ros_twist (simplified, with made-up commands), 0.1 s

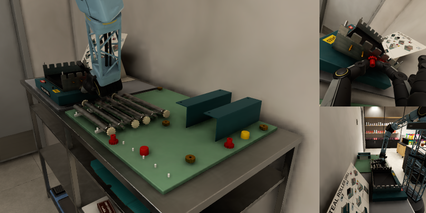R 539 -55 104, 53 82 -19, 74 -35 57, 13, tips 0 -20 176, 30 121 160, 0 16 178, -30 118 162. Base. Camera -227 -853 384, 81 47 -36, 50 -86 0

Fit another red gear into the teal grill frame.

twist: {linear: {x: 0.007, y: 0.014, z: -0.001}, angular: {x: 0.00, y: 0.00, z: 0.00}}
gripper: {position: 0.009}
thumb: {thumb_x: 0.000, thumb_y: 0.000, thumb_z: 0.000}
index: {index_x: 0.000, index_y: 0.000, index_z: 0.000}
middle: {middle_x: 0.000, middle_y: 0.000, middle_z: 0.000}
ring: {ring_x: 0.000, ring_y: 0.000, ring_z: 0.000}
cmd_vel: {linear: {x: 0.000, y: 0.000}, angular: {z: 0.00}}
